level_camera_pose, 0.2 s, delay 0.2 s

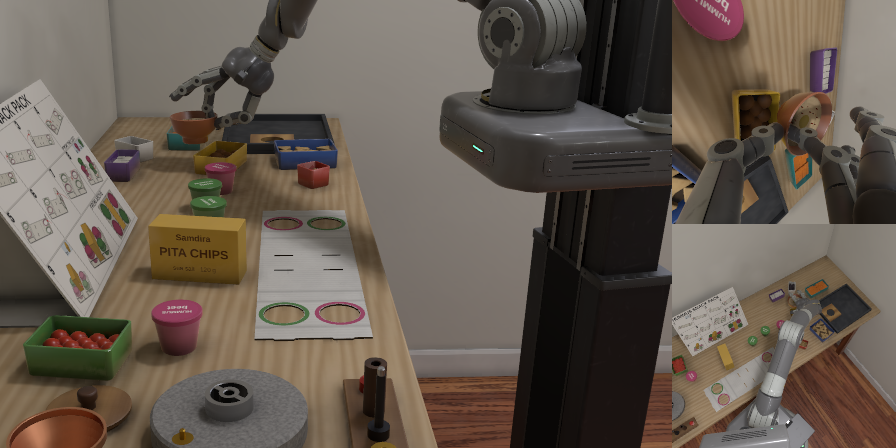R -256 397 1717, -57 81 10, -80 -58 14, 0, tips 0 -12 175, 30 95 176, 0 9 178, -30 95 176. Base. Camera 521, 1 35 94, 100 -2 0
R436599679443581510420442514000t500500500i500500500m500500500r500500500 B500500500

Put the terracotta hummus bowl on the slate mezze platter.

R451599698444581519424441526000t500523488m500463477
